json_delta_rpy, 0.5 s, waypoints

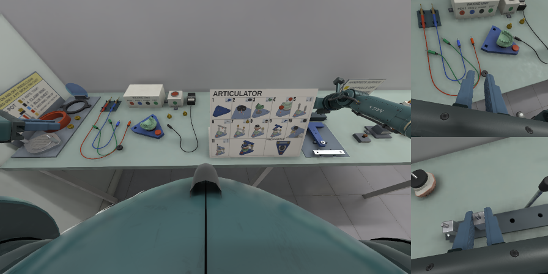R 656 -516 94, 71 2 -71, 2 -100 0, 17. L 392 474 232, 64 -29 -72, -42 -91 0, 17. Base. Head 0 52. Camera 105 0 542, 61 0 -79, 0 -100 0

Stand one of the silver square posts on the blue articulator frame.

{"right": {"position": {"x": 32.6, "y": -8.9, "z": 92.8}, "rotation": {"roll": 0.0, "pitch": 0.1, "yaw": 5.4}, "grip": 0.07}, "left": {"position": {"x": -0.2, "y": 0.1, "z": 0.0}}, "base": {"forward": -0.1, "left": 0.2, "turn_left": 0.0}}
